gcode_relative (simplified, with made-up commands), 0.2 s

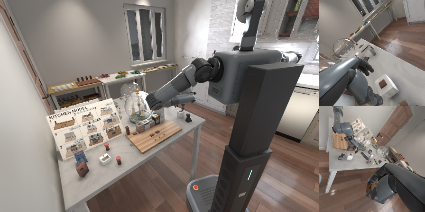R 511 -250 1205, 1 0 -100, 42 91 0, 1, tips 17 34 124, 25 59 125, 6 45 64, -14 43 56. L 447 176 969, 1 0 -100, -96 -27 -1, 69, tips 17 -4 124, 27 -89 125, 6 -89 124, -13 -40 66. Base. Camera -527 587 1524, 87 -20 -45, -25 -97 -5

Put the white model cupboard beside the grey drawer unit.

T1 G91 G1 X0.0 Y0.0 Z0.0 A0.0 B0.0 C0.0 S0.1
T2 G91 G1 X4.0 Y-9.5 Z-21.8 A0.0 B0.0 C-0.3 S69.1
